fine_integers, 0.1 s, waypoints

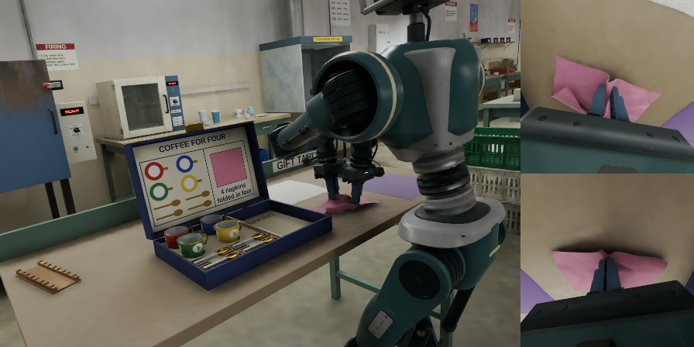R 305 -135 31, 19 -1 -98, 3 100 -1, 2. L 391 -133 33, -17 1 -98, -1 -100 -1, 11. Base. Camera -413 866 449, 74 -62 -24, -66 -75 -10
30512,-13546,3145,395,29518,-114,214,39108,-13331,3258,-31205,187,2728,1140,0,0,0

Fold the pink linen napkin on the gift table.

30868,-13229,6583,319,29502,-76,533,39513,-13192,6554,-31197,195,2781,576,35,-33,0
